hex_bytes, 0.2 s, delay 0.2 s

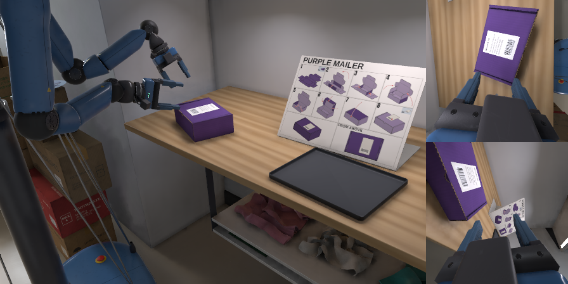R -158 372 1190, 88 28 37, 26 -96 10, 70. L -170 375 1406, 43 90 -10, -83 34 -45, 70. Base. Camera 559, -4 43 90, 100 9 0

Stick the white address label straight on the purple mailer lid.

7F58048028008008004057E97FE7ED8247FD7FD405800800800
